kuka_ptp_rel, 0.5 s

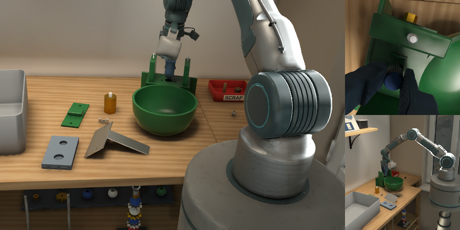R joints -26 51 78 1 50 -69, 624 291 139, 0 1 -100, -100 -9 0, 22. Torso joints 310. Base. Camera -701 149 741, 86 8 -50, 14 -99 9

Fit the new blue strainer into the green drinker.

PTP_REL {A1 0.05, A2 1.76, A3 -0.12, A4 0.01, A5 -1.63, A6 -0.07}
GRIP(16.7)
